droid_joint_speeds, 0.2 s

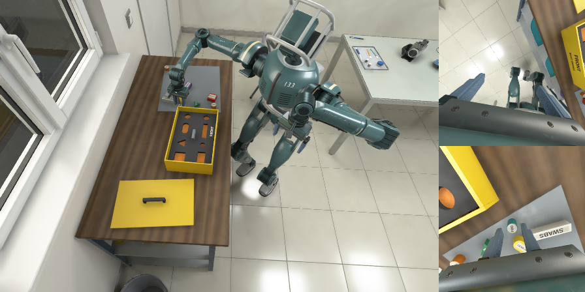R joints 74 85 -84 107 -94 81 -5, 378 -440 58, 0 0 -100, 46 -89 0, 38. L joints 134 56 -101 115 -57 103 -120, 348 231 323, 0 0 -100, 0 -100 0, 110. Torso joints 349. Base. Camera 976 427 1107, -43 -38 -82, -71 71 4

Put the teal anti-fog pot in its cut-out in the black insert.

[-0.11, -0.03, -0.06, -0.03, -0.06, -0.15, 0.01, 0.66, 0.00, 0.00, 0.00, 0.00, 0.00, 0.00, 0.00, 0.00, 0.000, 0.000, 0.000, 0.00]
